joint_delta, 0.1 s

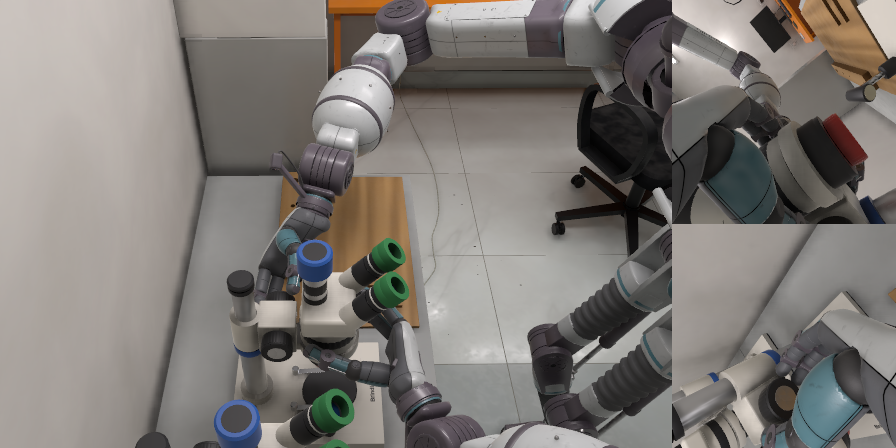R joints 94 32 -89 104 -109 25 -33, 703 195 1059, -2 100 4, 52 4 -85, 60, tips 22 18 153, 34 98 154, 9 99 154. L joints 109 81 -121 118 -143 -39 118, 619 251 1066, 89 -44 11, 44 90 1, 95, tips 22 -1 153, 33 -116 155, 9 -116 154. Torso joints 497. Base. Camera 618 868 1893, 0 -71 -70, -100 1 0

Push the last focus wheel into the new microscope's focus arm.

Rt500500500i500500500m500500500 L500500500500500500500512t500506500i500495500m500493500 B500500500
